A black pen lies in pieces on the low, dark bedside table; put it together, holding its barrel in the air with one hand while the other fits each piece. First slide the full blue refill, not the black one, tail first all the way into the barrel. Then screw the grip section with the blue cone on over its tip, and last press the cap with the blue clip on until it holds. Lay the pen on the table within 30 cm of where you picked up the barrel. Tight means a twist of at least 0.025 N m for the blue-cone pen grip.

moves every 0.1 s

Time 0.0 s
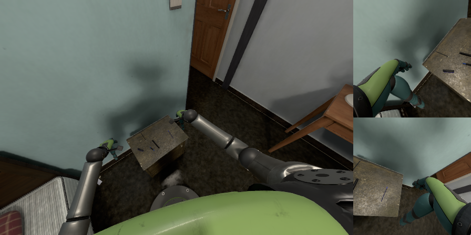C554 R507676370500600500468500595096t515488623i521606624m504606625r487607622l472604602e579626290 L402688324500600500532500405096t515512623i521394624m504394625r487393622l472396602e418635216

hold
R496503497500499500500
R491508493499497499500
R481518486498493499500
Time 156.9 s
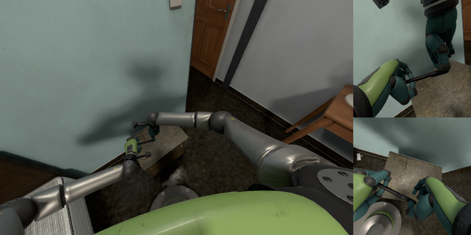C554 R462681339504586450471549582009t517529607i518564608m506543574r490540565l478539559e547603321 L441681331508589545542538418000t517466607i520447607m507454562r490457556l478458551e385610244

R499502500497492506500
R499501500498495503500
R499500500499498501500
hold
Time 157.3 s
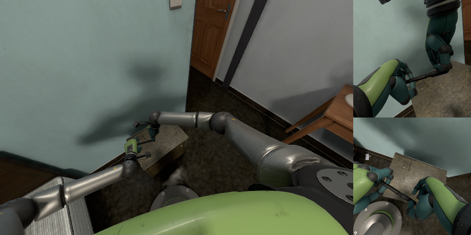C554 R461681338503585448462550578009t517529607i518564608m506544574r490540566l478539559e548603320 L441681331508589545542538418000t517466607i520447607m507454562r490457556l478458551e385610244

hold
R501499498t500498500i500502500
R502497496t500497500i499503500 Lt502494497i500505498
R502498496
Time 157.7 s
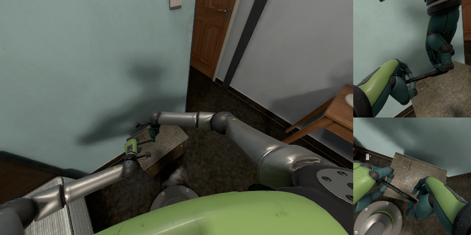C554 R462681337503585448462550578013t517527607i517566608m506544574r490540566l478539559e549603320 L441681331508589545542538418000t517466607i520447607m507454562r490457556l478458551e385610244

R502499497i500501500
R501502497
R500504497
R500504497
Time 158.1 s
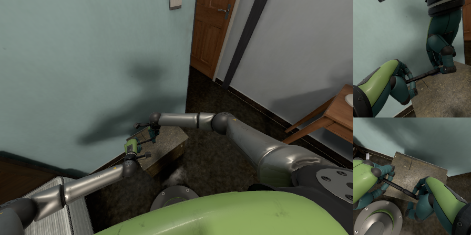C554 R462682336503585448462550578014t517527607i518567608m506544574r490540566l478539559e549604320 L441681331508589545542538418000t518466606i519446607m507454562r490457556l478458551e385610244

R501504498
hold
R500501499
hold
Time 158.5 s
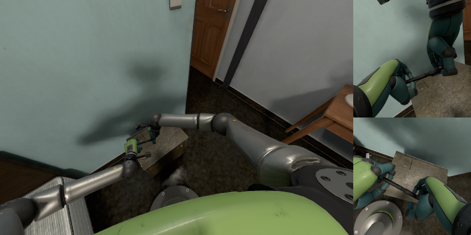C554 R462683336503585448462550578014t517527607i518567608m506544574r490540566l478539559e549604320 L441681331508589545542538418000t518466606i519446607m507454562r490457556l478458551e385610244

hold
R499500503t500503500i500497500
R499500505t500505500i500495500e497496503
hold
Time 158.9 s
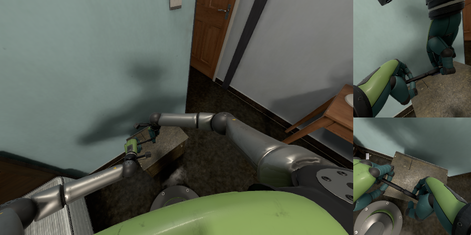C554 R462683337503585447462550578009t517530607i518564608m506544574r490540566l478539559e549604320 L441681331508589545542538418000t518466606i519446607m507454562r490457556l478458551e385610244

Ri500495500
Rt500502500i500495500
Ri501495500
Rt500502500i501495500
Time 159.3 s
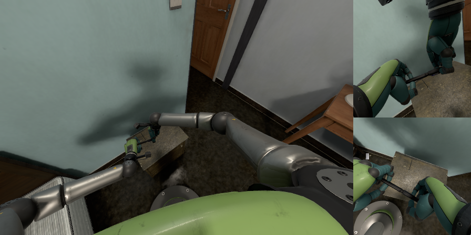C554 R462683337503585447462550578003t517533607i518558608m506544574r490540566l478539559e549603320 L441681331508589545542538418000t518466606i519446607m507454562r490457556l478458551e385610244

Rt500503500i501495500
Rt500500499i500499499
Rt501506496i501494496m500500498r500500499l501500499
Rt502513492i502488491m500500497r500500497l501500497
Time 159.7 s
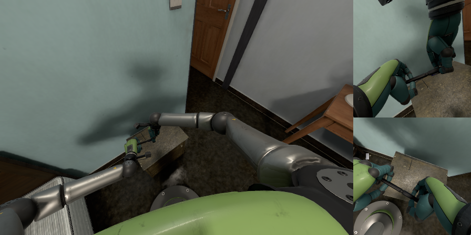C554 R462683337503585448462550578002t517533606i519557608m506544574r490540566l479539559e549603320 L441681331508589545542538418000t518466606i519446607m507454562r490457556l478458551e385610244

Rt502518490i503484489m500500497
Rt502516491i502485490m500500497r500500497
Rt502517491i500485491m500500497r500500497l500500498
Rt502517490m500500497l500500498
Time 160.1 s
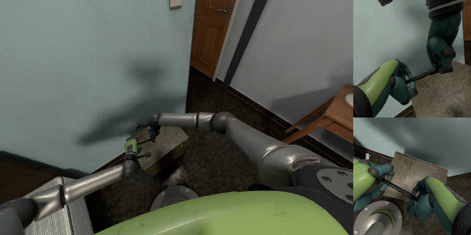C554 R462683337503585448462550578000t518535606i520553606m507545568r490540561l479540556e549603320 L441681331508589545542538418000t518465606i519446607m507454562r490457556l478458551e385610244

Rm500500497r500500497l500501498
Rt502519489i502486492m500500497r500500497l500501498 Lt501493497i501506497
R498500500 Lt501492497i501507496
R496500499t502519488i502487493m500500498r500501498l500501498
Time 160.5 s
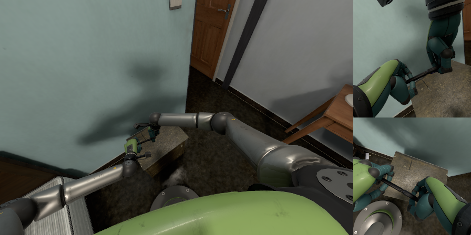C554 R462683337504585448462550578000t518537606i520550605m507545563r490540559l479541553e548603320 L440681331508589545542538418000t518465606i519446608m507454562r490457556l478458551e385610244

R494499498 Lt501491496i502508495
R493499497t503520488i502487492r500501498l500501498 Lt502491496i502509495
R491500496i503486491r499501499 Lt502489495i502511494
R491500496t503519488i503484488r499501499 Lt502489494i501510494
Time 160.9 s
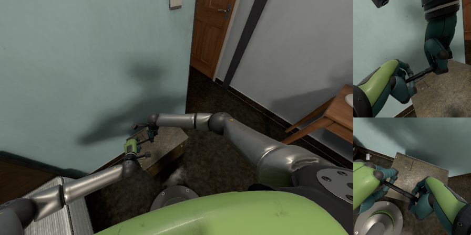C554 R459683336503585448462550578000t517540606i520549607m507546561r490541557l478542551e546604320 L440682331508589545542538418000t518461605i521451606m507454561r490457556l478458551e385610244

R492500497i504484487r499501499 Lt502488493i501510493m500501501
R495500498t503516491i503488491r500502499 Lt502487492i502511492
R498500499t503515491i503489491m500499502r500501500 Lt502483490i503514490
Rl500500501 Lt503482489
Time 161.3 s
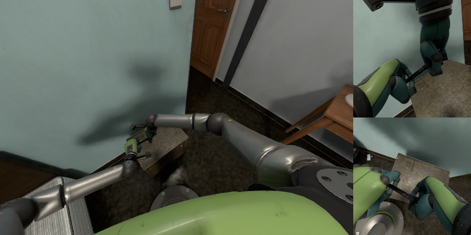C554 R457683335503585448462550578000t517540606i519550607m507545563r490543556l478542551e544604319 L441681331508589545542538418000t517460605i520451606m507455562r490457556l478458551e385610244

Ri503488491r500500501 Li503515489
Rt503516489i503486489
R500500500t503517489 Lt503482488
Rt503515491i503488491m500501499r500501498l500500499
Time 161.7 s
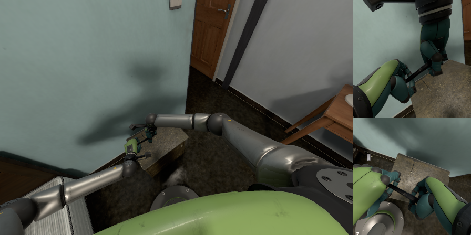C554 R457683335503585448462550578000t517541606i520550607m507544564r490543557l478542552e544604319 L441681331508589545542538418000t517460606i520450607m507455562r490457556l478458551e385610244

Rt502510494i502492494m500501497l500501498
Rt501505496i501496496r500501498
Rt501501498i501500499m500501497r500501498l500501498 Lt502487492i502511492m500499498r500499498l500499499
Rt501500499i501501500m500500501r500500501l501499501 Lt502492495i502507495m500499497l500499498
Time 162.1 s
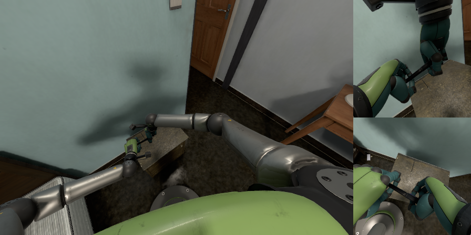C554 R457683335503585448462550578000t517540606i520551607m507546560r490544554l477543550e544604319 L441681331508589545542538418000t517460606i520450607m507454561r490457555l478458550e385610244

Rm500499504r500499503l501498503 Lt501497498i501502498r500499498
Rm500498506r500498504 Lt500501499i500499500m500500499
Ri500499499r500498503l501499503 Lm500501503r500501502l501501502
Rm500500503r500499502 Lm500502505r500502504l501502504
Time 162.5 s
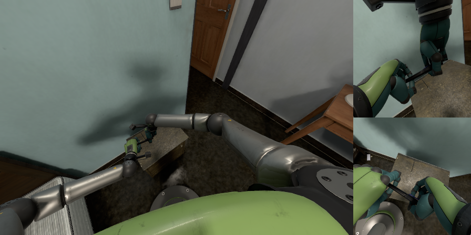C554 R457683335503585448462550578000t517540606i520552607m507544566r490542559l479541553e544604319 L441681331508589545542538418000t517462605i520449607m507455561r490457555l478458550e385610244

Rm500500502r500500502 Lm500501506r500502505l501502504
Rr500500501l500500501 Lt501495498i501504498m500501505r500501504l501501503
Rt500498500i499503500m500500502r500500502l500500502 Lt502488494i502510493
Rt500491501i498510501m500500504l501499504 Lt503482489i504517487m499500500r500500499
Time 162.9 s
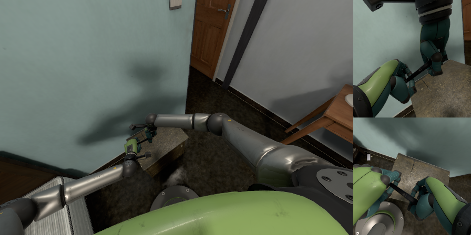C554 R457683335503585448462550578000t517539606i520553607m507544568r490542561l478540555e544604319 L441681331508589545542538418000t517460605i520449607m507456566r490458560l479460554e385610244

Rt500487502i498515501m500500506r500500502l500499504 Lm500499498r500499498l500499499
Rt500489501i498513501r500500502l500498503 Lr500499497l500499498
Rt500494500i499507500l500500502 Lm500499498
Rr500500502 Lt503483489i504517487l500499498
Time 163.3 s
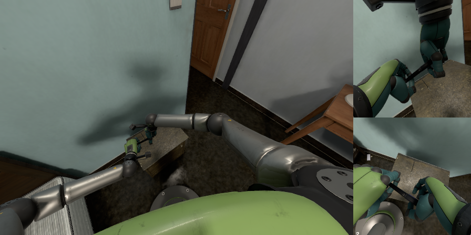C554 R457683335503585448462550578013t517527607i518567608m507544574r490542563l478539559e544604319 L441681331508589545542538418000t517459605i520451607m507455564r490457557l478459552e385610244

Rr500500502 Lr499499499
Rt500501500i500499500l500500501 Lm500500499
Rr500499501
Rr500499501 Lt503484490i503514489
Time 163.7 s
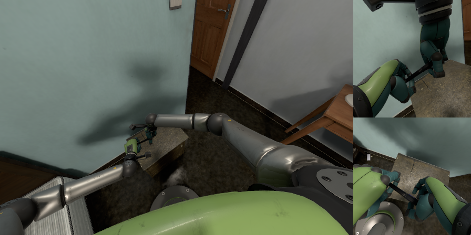C554 R457683335503585448462550578013t517527607i518566608m507544574r490541565l478539560e544604319 L441681331508589545542538418000t517460605i520451607m506455563r489457556l478458551e385610244

R501499500498501497500
R503498500495503494500r500499501 Lm500500501
R504496500491504492500
R505494500488505490500 Ll500501501
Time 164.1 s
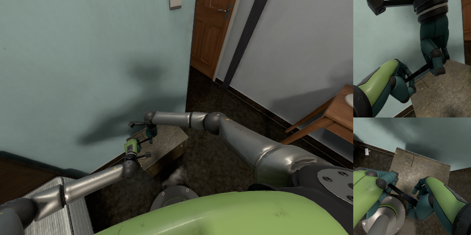C554 R459682335508580441469558575012t517528607i518566608m507544574r490540566l478539560e541603320 L441681331508589545542538418000t517459605i520451607m506455563r489457556l478458551e385610244

R505492501487505489500
R504491500487504488500
R503491501488503489500 Lr500501500
R502492501490502492500
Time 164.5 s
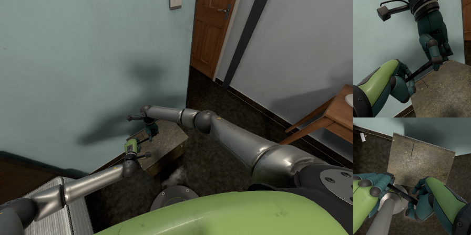C554 R461677334516564425487577563012t517528607i518566608m507544574r490540566l478539560e530600319 L441681331508589545542538418000t517459605i520451607m506455564r489457557l478459552e385610244

R502496500495501496500
R501498500499500498500
hold
R499500501500500500500
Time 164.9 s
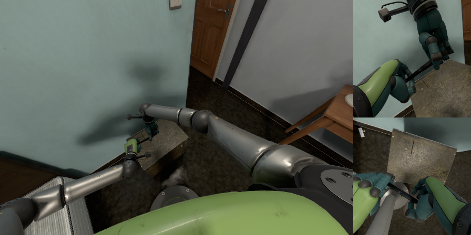C554 R461676334517561423489579560012t517528607i518566608m507544574r490540566l478539560e527598319 L441681331508589545542538418000t517459605i520451607m506455564r490458557l478459552e385610244

hold
hold
R500499498
R501497497
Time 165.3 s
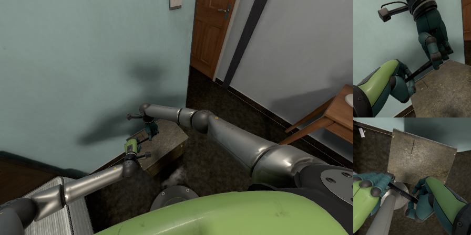C554 R461676334517561423489579560012t517528607i518566608m507544574r490540566l478539560e527598319 L441681331508589545542538418000t517459605i520451607m506455564r490458557l478459552e385610244

R501496498
R500494499
R500494500
R500495501
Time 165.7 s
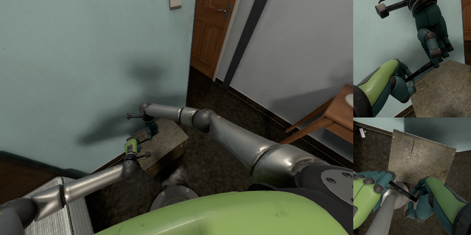C554 R461673334517561423489579560012t517528607i518566608m507544574r490540566l478539560e529598320 L441681331508589545542538418000t517459605i520451607m506455564r490458557l478459552e385610244

R500497501
R500499500
hold
hold
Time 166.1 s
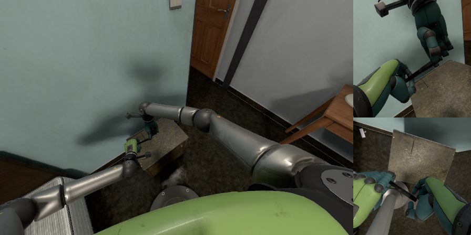C554 R461672334517561423489579560012t517528607i518566608m507544574r490540566l478539560e529598320 L441681331508589545542538418000t517459605i520451607m506455564r490458557l478459552e385610244

R500500500505499501500
R500499500510498502500
R500499500514498502500
R499499500516497503500e517496507
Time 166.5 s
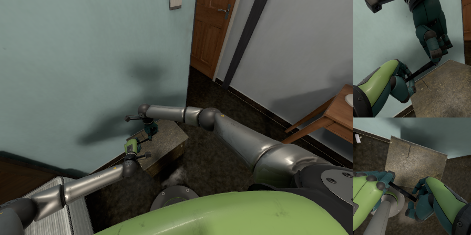C554 R461673334517571432486570570012t517528607i518566608m507544574r490540566l478539560e534598321 L441681331508589545542538418000t517459605i520451607m506455564r490458557l478459552e385610244

R499498499518497504500
R499498499519497504500
R499498499520497504500
R499499499520497505500
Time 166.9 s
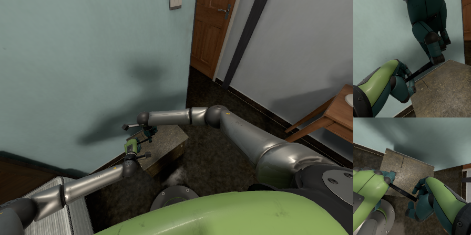C554 R461673335516589456478546586012t517528607i518566608m507544574r490540566l478539560e541597324 L441681331508589545542538418000t517459605i520451607m506455564r490458557l478459552e385610244

R500499499520498505500
R500499498519498505500
R499499498518497505500e507501500
R499500499517498505500e505501500
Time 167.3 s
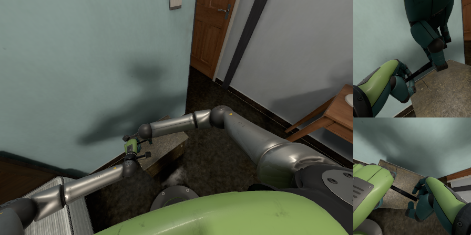C554 R460672335508599488471514595012t517528607i518566608m507544574r490540566l478539560e546598324 L441681331508589545542538418000t517459605i520451607m506455564r490458557l478459552e385610244

R500499499514498505500
R500499498511498504500
R500500499507499502500
hold
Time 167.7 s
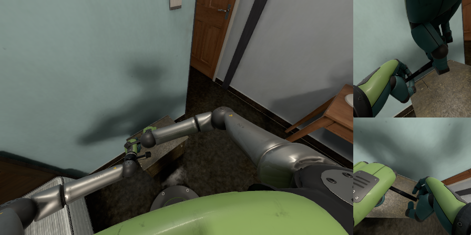C554 R460672336504600502469499595012t517528607i518566608m507544574r490540566l478539560e547599323 L441681331508589545542538418000t517459605i520451607m506455564r490458557l478459552e385610244

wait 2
Rt500505500i500495500
R500501500
Ri500495500
Ri501495500
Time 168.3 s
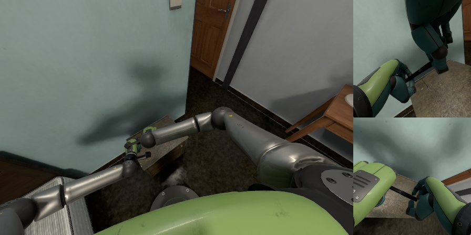C554 R460672336504600502469499595005t517532607i518562608m507544574r490540566l478539560e547599323 L441681331508589545542538418000t517459605i520451607m506455564r490458557l478459552e385610244

Ri501495500
Rt501501500i501495500
Rt500503500i500495500
Rt500504500i500495500 Lt504482488i504517486
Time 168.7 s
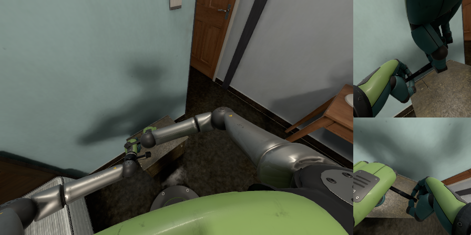C554 R460672336504600502469499595002t517533607i519556608m507544574r490540566l478539560e547599323 L441681331508589545542538418000t517459605i520451607m506455564r490458557l478459552e385610244

Rt500501498i500498498l501500499 Lr500499499l501499499
Rt501505496i501494495m500500498r500501498l501500498 Lm500500499
Rt501509494i502491493m500500497r500500497l501500497
Rt501510495 Lt503484490i503513489
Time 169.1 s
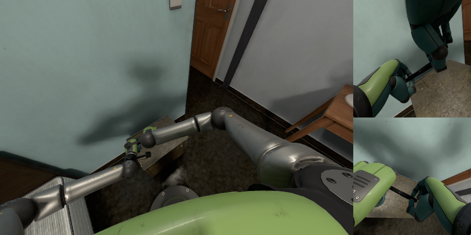C554 R460672336504600502469499595000t518534606i519555608m507544572r490540564l479539558e547599323 L441681331508589545542538418000t517459605i520451607m506455563r490457556l478458551e385610244

Rt501511495i502490494m500500497r500500497l500500497
Rm500500497r500500497 Li503514489m500500501l500500501
Rm500500497l500500498
Ri502489494m500500497r500500497l501501498
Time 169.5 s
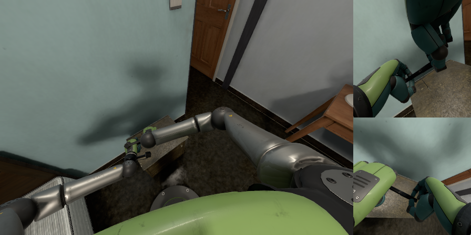C554 R460672336504600502469499595000t518535606i519555608m507544569r491540561l479539555e547599323 L441681331508589545542538418000t517459605i520451607m506455563r490457556l478458551e385610244

Lt504482488i504517486
Rm500500497r500500497l500501498 Lt503484490i504515488m500500498r500500499l500500499
Lt502491494i502508493m500499497r500499498l500499498
Rm500500497r499501498l500500498 Lt501495496i501504496
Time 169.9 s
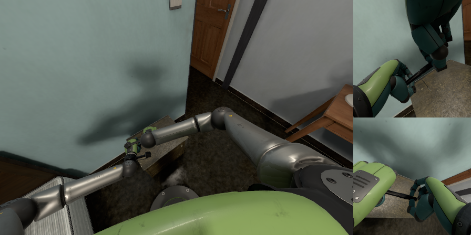C554 R460672336504600502469499595000t517535606i523555609m507544566r491540558l479541553e547599323 L441681331508589545542538418000t517459605i519451608m506455562r490457556l478458551e385610244

Lt501500499i501500499m500499497r500499498l500499498
Lt501501500i501499500m500501501r500500501l501501501
Rt503511494m500501499r500501499l500501499 Lt501501500m500502504r500501503l501502503
Lm500502506r500502504l501502504
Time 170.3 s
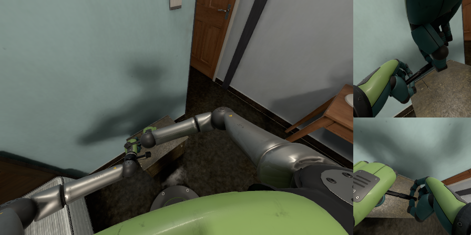C554 R460672336504600502469499595000t516535607i523555609m507544563r490541557l479541552e547599323 L441681331508589545542538418000t517461605i520449608m507455561r490456555l478458550e385610244

Lm500501505r500502504l501501503
Rr500502499 Lt501499499i500501499m500500504r500501503l501501502
Lt501491495i501508494l501501502
R500501500499501500500 Lt503485490i503513489m500500501r499500500l501500500
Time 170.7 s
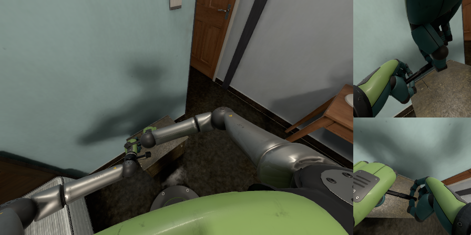C554 R460672336504600502469499595000t516535607i523555609m507545563r490543556l478541551e547599323 L441681331508589545542538418000t517460604i520449607m507456567r490458560l479460554e385610244

R500502501497501500500 L500501500499500501500t502487492i503512491m500500497r500499497l500499498
R500504502494501499500t504511494i498489492 L499502501498501502500t501492496i502507495
R501506504491503499500 L499502503498501504500t501497499i501503499l500499498
R501508505488504499500 L499503503497501505500t500502501i500499501m500500497r500499498l500499498
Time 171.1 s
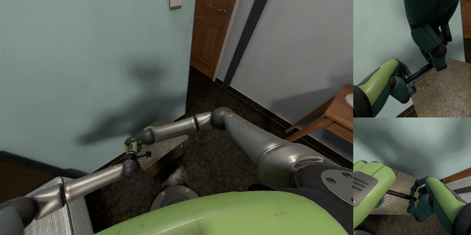C554 R460674336505600493472508596001t517534607i522555608m507545563r490543556l478541551e547599323 L440682332505590543540538417000t517460604i519449606m507456564r490457557l478459552e385610245

R502510506486504499500 L499503503496501505500m500499499r500500499l500500499
R501511507485504499500 L498503504496501506500i500499500m500500501r500501501l501501501
R501511507484503499500 L499503504497501507500t501499499i501501499m500500504r500501503l501501503
R501510506484503499500e493498500 L499503504497501506500t502491495i502508494m500501504r500501503l501501503
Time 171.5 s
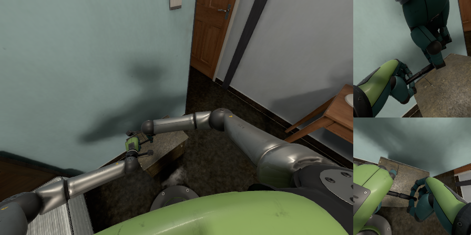C554 R461678338505596473477527593001t517534607i522555608m507545563r490543556l478541551e546600322 L439684333499592539536536414000t517461605i520448607m507455564r490458557l478459552e387610248

R501509506486503499500 L499503503497501505500t503485490i504514489m500500501r500500501l500500501
R500507505489502500500 L499503503497501505500t503485490i504513490m500500498r500499498l500499498
R500506502492501500500 L499502502498501504500t502490494i503509494m500500497l500499498
R500504502495501500500t504511494i499489493 Lt501495497i502504497m500500497r500499497l500499498
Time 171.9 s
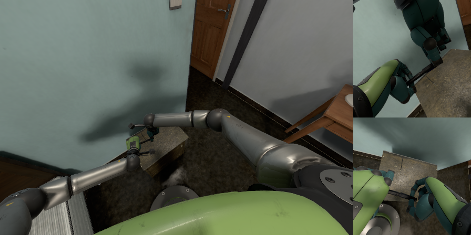C554 R461682339505589455480545587001t518534607i522555608m507545563r490543556l478541551e543600322 L439685334492594535532535412000t517460604i520450606m507456565r490458558l478459552e388610251

L500500501500500501500t501500500i501500500m500500497l500499498
Lt500502501i500497501m500499498r499499498
R501500500500500500500 Lm500500501r500500501l501500501
Lm500501503r500501502l501501503
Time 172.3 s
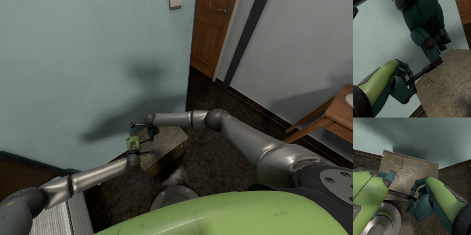C554 R461682339505588452481548586001t518534607i522555608m507545563r490543556l478541551e543600322 L439685335491594534531535412000t518461604i521448607m507455562r490457556l478458550e388610251

R500500500 Lt501494497i501506497m500501505r500502504l501502503
Lt502487492i503513492m500500503r500501502
Lt503483489i503516489m500500501r500500499l500500499
Lt502487492i502510493m500500497r500499497l500499498
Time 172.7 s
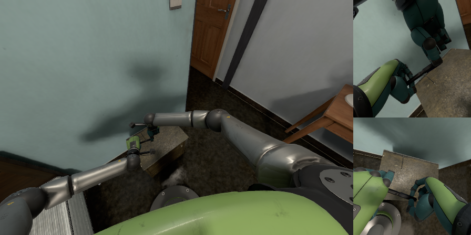C554 R461682339505587452481548585001t518534607i522555608m507545563r490543556l478541551e543600322 L439685335491593534531535412000t517460605i520450606m507455565r490458559l479460553e388610251

Lt501491495i502506496m500500497
Lt501496498i502502499r500499498l500499498
Lt500501500i500498501m500499497r500499498l500499498
Lm500499500r500499499l500499499
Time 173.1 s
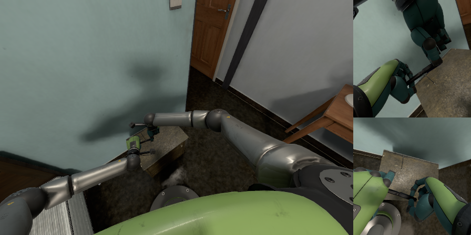C554 R461682339505587452481548585001t518534607i522555608m507545563r490543556l478541551e543600322 L439685335491593534531535412000t517460605i521449606m507455562r490457556l478458550e388610251

Lt500504500i499496501m500500502r500500501l500500501
Lt500509502i499490502m500501506r500502504l501502505
R500501500499500501500 L499499500499500501500t500512501i498484501m500501507r500503508l501503507
R500501500499500502500 L499499500499500502500t500512502i498486501m500501506r500502509l501502507
